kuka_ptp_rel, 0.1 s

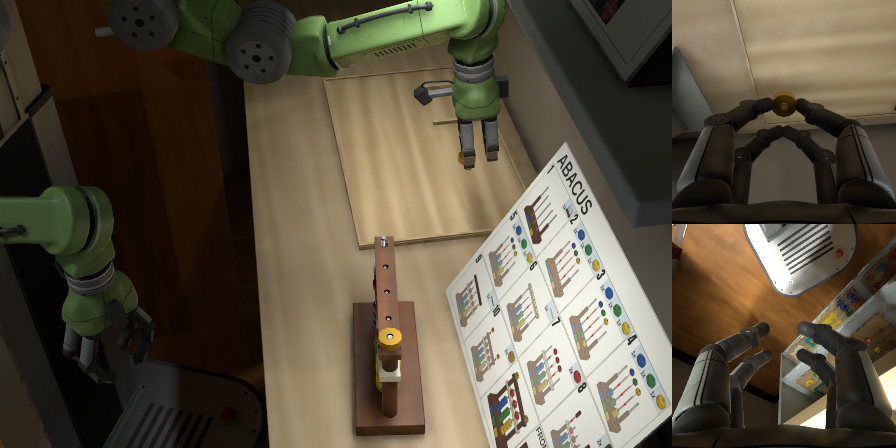R joints -8 -65 30 130 141 116 87, 168 -185 42, 0 0 -100, 46 89 0, 30, tips 18 -23 146, 18 23 147, -18 23 147, -18 -23 147. L joints 9 6 54 49 44 -128 -38, 581 285 124, 10 4 -99, -29 96 1, 21, tips 18 18 146, 18 -19 146, -18 -6 146, -18 5 146. Torso joints 709. Base. Camera 721 -854 982, -24 71 -66, 96 29 -4

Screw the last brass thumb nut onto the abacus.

R: GRIP(30.1)
L: PTP_REL {A1 -2.83, A2 -2.30, A3 3.66, A4 -0.01, A5 1.41, A6 -2.35, A7 4.74}
L: GRIP(6.4)
